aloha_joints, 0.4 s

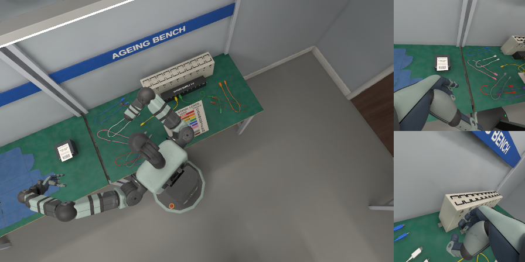R joints 127 4 31 112 66 5 96, 520 -229 1033, 44 4 -90, 11 -99 0, 10, tips 14 23 90, 14 55 91, 6 36 62, -9 34 55. L joints 144 48 -8 69 -4 -79 -16, 450 421 1145, -54 -60 -59, -81 18 55, 60, tips 12 11 103, 13 -88 104, 5 -37 62, -8 -34 55. Torso joints 827. Base. Camera -201 50 2523, 17 -24 -95, -77 -63 2
[2.513, 0.832, -0.142, 1.211, -0.077, -1.373, -0.275, 0.75, 0.012, 0.011, 0.103, 0.013, -0.088, 0.104, 0.005, -0.037, 0.062, -0.008, -0.034, 0.055, 2.218, 0.063, 0.542, 1.954, 1.152, 0.095, 1.679, 0.12, 0.014, 0.023, 0.090, 0.014, 0.055, 0.091, 0.006, 0.036, 0.062, -0.009, 0.034, 0.055, 0.827, 0.000, 0.000, 0.000]

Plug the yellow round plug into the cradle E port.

[2.519, 0.829, -0.144, 1.218, -0.076, -1.370, -0.274, 0.75, 0.012, 0.010, 0.103, 0.012, -0.089, 0.104, 0.005, -0.037, 0.062, -0.008, -0.034, 0.055, 2.153, 0.052, 0.500, 1.884, 0.889, 0.350, 1.282, 0.13, 0.014, 0.023, 0.090, 0.014, 0.055, 0.091, 0.006, 0.036, 0.062, -0.009, 0.034, 0.055, 0.827, 0.000, 0.000, 0.000]
